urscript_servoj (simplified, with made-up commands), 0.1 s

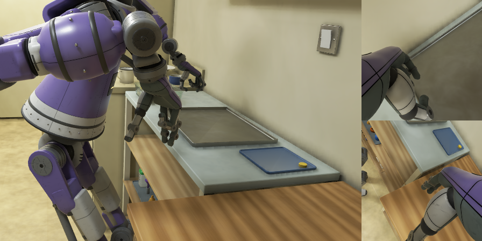R joints 139 118 -107 133 99 -88 -37, 236 -382 178, -15 -22 -96, 56 79 -26, 96, tips 15 -12 123, 23 106 124, 6 106 125, -10 40 66. L joints 72 123 -93 122 90 -12 14, 263 480 93, 3 -16 -99, -98 -22 1, 21, tips 17 -21 106, 17 -72 108, 7 -43 74, -10 -40 66. Torso joints 477. Base. Camera 360 -1107 441, -8 95 -29, 99 11 7
right: servoj([2.4319, 2.0669, -1.8710, 2.3209, 1.7330, -1.5395, -0.6442])
right: rq_move(0)
right: set_thumb([0.015, -0.012, 0.123])
right: set_index([0.023, 0.106, 0.124])
right: set_middle([0.006, 0.106, 0.125])
right: set_ring([-0.010, 0.040, 0.066])
left: servoj([1.2621, 2.1387, -1.6304, 2.1295, 1.5625, -0.2024, 0.2514])
left: rq_move(199)
left: set_thumb([0.017, -0.021, 0.106])
left: set_index([0.017, -0.072, 0.108])
left: set_middle([0.007, -0.043, 0.074])
left: set_ring([-0.010, -0.040, 0.066])
set_torso([0.477])
set_base([0.000, 0.000, 0.0000])

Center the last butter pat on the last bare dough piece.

right: servoj([2.4309, 2.0654, -1.8757, 2.3187, 1.7310, -1.5360, -0.6450])
right: set_middle([0.005, 0.106, 0.125])
left: servoj([1.4472, 2.0385, -1.6781, 2.2025, 1.0868, -0.3781, 0.8093])
left: rq_move(198)
left: set_middle([0.007, -0.043, 0.073])
set_torso([0.478])
